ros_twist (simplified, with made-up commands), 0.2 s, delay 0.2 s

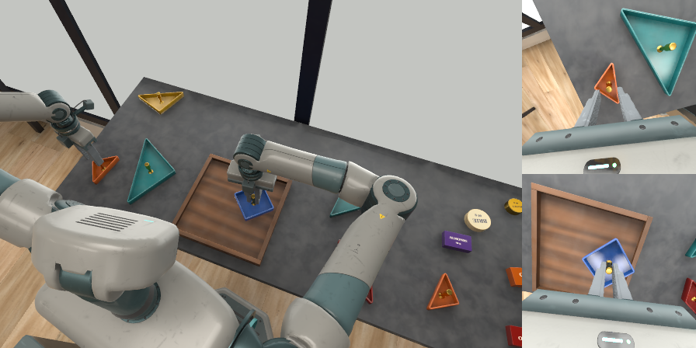R 455 56 895, 1 0 -100, 27 -96 0, 15. L 312 602 878, 0 0 -100, 0 -100 0, 40. Base. Camera 65 -211 1846, 43 27 -86, 52 -86 0

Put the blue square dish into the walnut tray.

right_twist: {linear: {x: 0.000, y: 0.000, z: 0.000}, angular: {x: 0.00, y: 0.00, z: 0.00}}
right_gripper: {position: 0.000}
left_twist: {linear: {x: 0.000, y: 0.000, z: 0.000}, angular: {x: 0.00, y: 0.00, z: 0.00}}
left_gripper: {position: 0.040}
cmd_vel: {linear: {x: 0.000, y: 0.000}, angular: {z: 0.00}}
